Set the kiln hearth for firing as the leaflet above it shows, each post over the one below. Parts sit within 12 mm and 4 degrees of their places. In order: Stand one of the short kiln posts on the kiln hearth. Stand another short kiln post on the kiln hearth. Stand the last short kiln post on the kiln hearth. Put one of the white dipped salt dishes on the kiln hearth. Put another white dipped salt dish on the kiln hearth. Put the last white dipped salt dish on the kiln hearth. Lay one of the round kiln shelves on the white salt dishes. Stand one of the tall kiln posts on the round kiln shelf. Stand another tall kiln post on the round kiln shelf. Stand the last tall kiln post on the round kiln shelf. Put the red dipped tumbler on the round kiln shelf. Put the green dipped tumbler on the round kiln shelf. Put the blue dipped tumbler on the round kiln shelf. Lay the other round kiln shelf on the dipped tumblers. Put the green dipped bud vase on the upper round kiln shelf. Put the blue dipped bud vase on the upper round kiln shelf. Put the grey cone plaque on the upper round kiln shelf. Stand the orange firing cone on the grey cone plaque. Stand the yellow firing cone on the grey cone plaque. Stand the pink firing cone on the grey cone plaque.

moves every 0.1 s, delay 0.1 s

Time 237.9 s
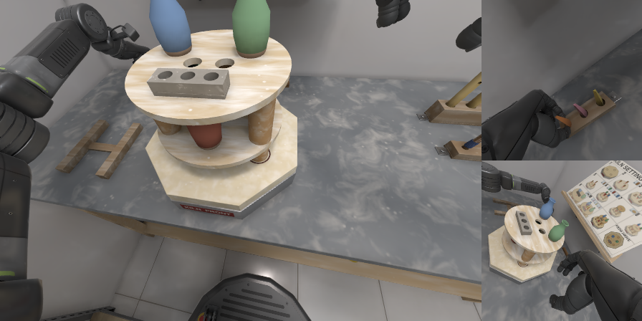C555 R536510292500600500450500586046t515517625i524577625m507578625r490540566l478539560e609506248 L415576391506600499479500402007t515469624i515437626m507456573r490459564l478461558e399537291

Lr500501501l500500501
Lr500501501l500500501
L501499499499500499500
L502499499
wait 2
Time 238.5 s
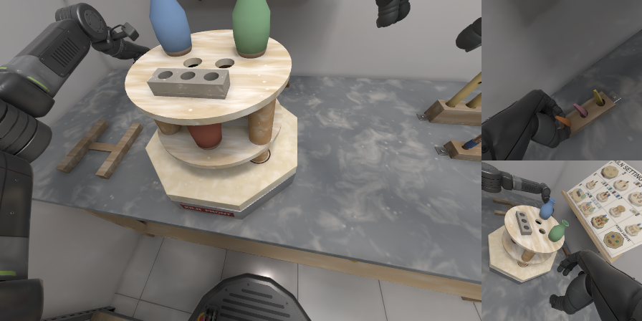C555 R536510292500600500450500586046t515517625i524577625m507578625r490540566l478539560e609506248 L416576391507600498479499402007t515469624i515437626m507456574r490460566l478461560e400537292

hold
Lt500497500i501504500
Lt500495500i501507500
Lt500495500
Lt500495500i501507500
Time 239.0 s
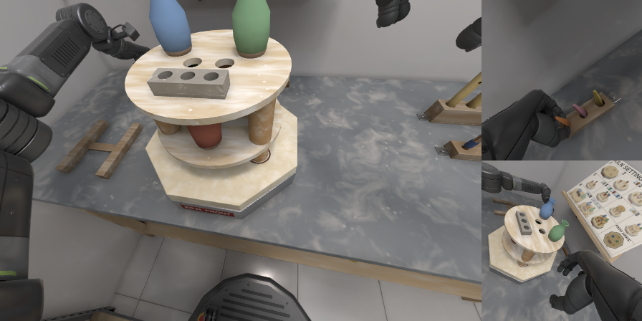C555 R536510292500600500450500586046t515517625i524577625m507578625r490540566l478539560e609506248 L416576391507600498479499402004t515467625i516440626m507456574r490460566l478461560e400537292

Lt500498499i500504499
Lt500497499i500505498m500500498r500499498l501500498
Lm500500497
Lm500500497r500500497l500500497
